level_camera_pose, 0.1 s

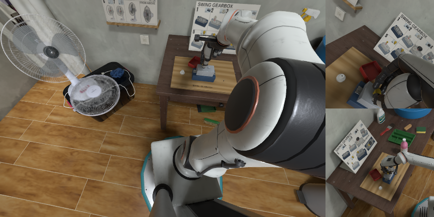R 243 459 575, 1 100 0, 15 0 99, 8, tips 21 53 176, 33 82 178, 8 82 178, -14 58 82, -31 58 74. Camera 1307, 0 86 51, 100 0 0
R561615394501600500515500599008t500500500i500500500m500500500r500500500l500500500

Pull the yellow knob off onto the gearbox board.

R561615394501600500515500599000t504536484i497482493m500481491r499503498l500500499
